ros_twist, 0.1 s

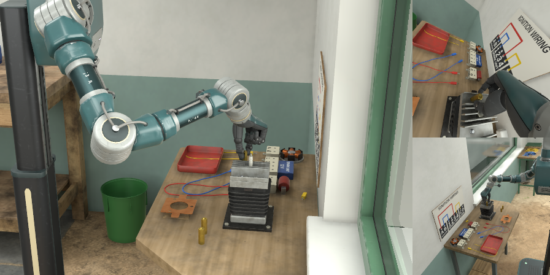R 523 -98 181, 0 0 -100, 53 85 0, 9, tips 16 30 124, 16 63 125, 6 45 63, -10 43 56, -22 42 51. Base. Camera 475 -1678 829, -3 93 -36, 100 4 0

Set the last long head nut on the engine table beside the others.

twist: {linear: {x: -0.006, y: 0.001, z: 0.002}, angular: {x: 0.00, y: 0.00, z: -2.15}}
gripper: {position: 0.009}
thumb: {thumb_x: 0.000, thumb_y: 0.000, thumb_z: 0.000}
index: {index_x: -0.010, index_y: 0.003, index_z: 0.000}
middle: {middle_x: 0.000, middle_y: -0.005, middle_z: 0.026}
ring: {ring_x: 0.000, ring_y: 0.000, ring_z: 0.015}
little: {little_x: 0.005, little_y: -0.015, little_z: 0.016}
cmd_vel: {linear: {x: 0.000, y: 0.000}, angular: {z: 0.00}}
